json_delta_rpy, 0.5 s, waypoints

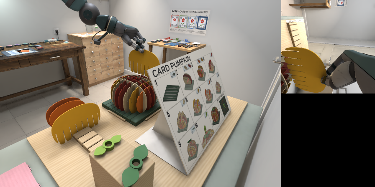R 136 -806 1097, -43 -64 -64, 75 -65 14, 0, tips 16 39 124, 17 52 126, 7 44 66. Base. Camera -524 -795 1246, 88 -1 -47, 0 -100 1

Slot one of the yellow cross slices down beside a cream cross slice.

{"arm": {"position": {"x": 1.4, "y": 0.7, "z": -29.5}, "rotation": {"roll": -0.1, "pitch": -0.1, "yaw": 0.1}, "thumb": {"thumb_x": 1.3, "thumb_y": 6.0, "thumb_z": -1.9}, "index": {"index_x": 0.8, "index_y": -6.4, "index_z": -1.8}, "middle": {"middle_x": 0.0, "middle_y": 0.0, "middle_z": 0.8}}}
